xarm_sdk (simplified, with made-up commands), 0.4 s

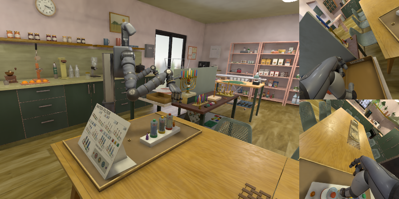R 418 -470 1038, 0 0 -100, 33 -94 0, 47, tips 15 4 124, 15 89 125, 7 43 75, -10 41 66, -21 39 60. L 460 320 1018, 0 0 -100, -86 51 0, 28, tips 16 -17 107, 16 -77 108, 6 -44 74, -10 -40 66, -21 -39 59. Base. Camera 55 -1550 1361, 14 95 -27, 99 -14 3
right.set_servo_cartesian([418.1, -469.9, 1037.9, 179.9, 0.1, 19.4])
right.set_gripper_position(417)
right.move_thumb(14.7, 4.3, 124.3)
right.move_index(14.9, 89.3, 125.4)
right.move_middle(6.6, 43.4, 74.5)
right.move_ring(-9.7, 40.6, 66.3)
right.move_little(-21.0, 38.8, 59.6)
left.set_servo_cartesian([460.2, 319.9, 1017.9, 179.9, -0.2, -120.7])
left.set_gripper_position(250)
left.move_thumb(16.4, -17.1, 106.5)
left.move_index(16.1, -77.2, 107.7)
left.move_middle(6.2, -43.5, 74.1)
left.move_ring(-9.8, -40.5, 66.1)
left.move_little(-21.0, -39.3, 59.4)
base.move(0.0, 0.0, 0.0)

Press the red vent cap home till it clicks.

finish()
